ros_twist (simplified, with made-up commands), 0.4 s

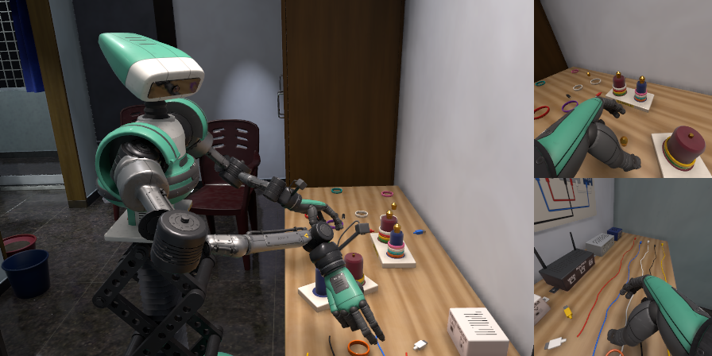R 567 -398 127, 50 -1 -86, 2 -100 2, 66, tips 15 6 125, 23 87 126, 6 87 125, -10 40 66, -21 39 59. L 515 54 126, 43 -36 -82, -71 -70 -6, 81, tips 15 1 125, 24 -95 126, 6 -95 126, -10 -40 65, -21 -39 59. Base. Camera 394 -1178 742, -5 94 -33, 100 4 -4

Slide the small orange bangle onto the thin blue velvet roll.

right_twist: {linear: {x: -0.110, y: 0.107, z: -0.089}, angular: {x: -0.11, y: -0.07, z: 0.54}}
right_gripper: {position: 0.067}
right_thumb: {thumb_x: 0.000, thumb_y: 0.000, thumb_z: 0.000}
right_index: {index_x: 0.000, index_y: 0.000, index_z: 0.000}
right_middle: {middle_x: 0.000, middle_y: 0.000, middle_z: 0.000}
right_ring: {ring_x: 0.000, ring_y: 0.000, ring_z: 0.000}
right_little: {little_x: 0.000, little_y: 0.000, little_z: 0.000}
left_twist: {linear: {x: -0.066, y: 0.219, z: 0.024}, angular: {x: 0.01, y: 0.02, z: 0.35}}
left_gripper: {position: 0.081}
left_thumb: {thumb_x: 0.000, thumb_y: 0.000, thumb_z: 0.000}
left_index: {index_x: 0.000, index_y: 0.000, index_z: 0.000}
left_middle: {middle_x: 0.000, middle_y: 0.000, middle_z: 0.000}
left_ring: {ring_x: 0.000, ring_y: 0.000, ring_z: 0.000}
left_little: {little_x: 0.000, little_y: 0.000, little_z: 0.000}
cmd_vel: {linear: {x: 0.000, y: 0.000}, angular: {z: 0.000}}
